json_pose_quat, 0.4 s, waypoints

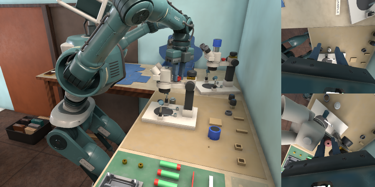R 402 -66 193, -1 1 -100, 80 60 0, 21. L 417 165 191, 0 0 -100, 88 -47 0, 46. Base. Camera 325 -852 472, -9 91 -41, 100 10 -1
{"right": {"position": [0.402, -0.066, 0.193], "rotation": [0.007, -0.446, -0.895, -0.003], "gripper": 0.021}, "left": {"position": [0.417, 0.165, 0.191], "rotation": [0.001, -0.856, -0.516, 0.001], "gripper": 0.046}, "base": [0.000, 0.000, 0.000]}

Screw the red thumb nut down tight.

{"right": {"position": [0.403, -0.066, 0.195], "rotation": [0.005, -0.390, -0.921, 0.001], "gripper": 0.036}}
